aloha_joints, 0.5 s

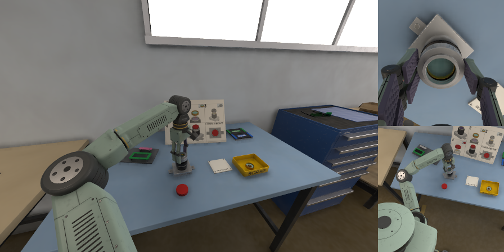R joints -44 106 74 92 73 104 79, 735 -36 95, 0 0 -100, 75 -66 0, 56. Torso joints 573. Base. Camera 247 -12 475, 90 -11 -42, -13 -99 0
[-0.773, 1.854, 1.300, 1.603, 1.270, 1.823, 1.385, 0.47, 0.573, 0.000, 0.000, 0.000]

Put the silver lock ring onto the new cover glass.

[-0.777, 1.870, 1.308, 1.606, 1.256, 1.811, 2.420, 0.39, 0.571, 0.000, 0.000, 0.000]
